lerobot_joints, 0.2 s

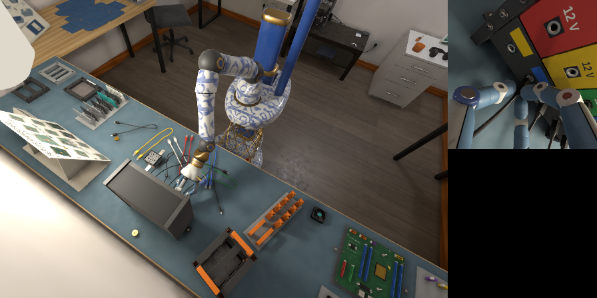R joints 24 52 29 104 23 -33 21, 729 -31 67, 83 -7 -55, 20 -89 41, 12, tips 0 -18 146, 6 3 141, -16 7 146. Torso joints 515. Base. Camera 937 221 953, -49 -18 -85, -45 89 7
{"j1.pos": 24.0, "j2.pos": 52.2, "j3.pos": 29.2, "j4.pos": 103.7, "j5.pos": 23.3, "j6.pos": -32.8, "j7.pos": 21.0, "grip.pos": 8, "thumb_x.pos": 0.0, "thumb_y.pos": -17.6, "thumb_z.pos": 145.6, "index_x.pos": 5.9, "index_y.pos": 3.1, "index_z.pos": 141.2, "middle_x.pos": -16.2, "middle_y.pos": 7.2, "middle_z.pos": 145.6, "t1.pos": 515.1, "forward.pos": 0.0, "left.pos": 0.0, "turn_left.pos": 0.0}

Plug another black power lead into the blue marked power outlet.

{"j1.pos": 25.1, "j2.pos": 53.4, "j3.pos": 30.5, "j4.pos": 104.7, "j5.pos": 20.3, "j6.pos": -35.9, "j7.pos": 22.6, "grip.pos": 9, "thumb_x.pos": 0.0, "thumb_y.pos": -17.0, "thumb_z.pos": 145.8, "index_x.pos": 5.6, "index_y.pos": 3.0, "index_z.pos": 141.0, "middle_x.pos": -16.2, "middle_y.pos": 6.7, "middle_z.pos": 145.4, "t1.pos": 515.1, "forward.pos": 0.2, "left.pos": 0.0, "turn_left.pos": 0.0}
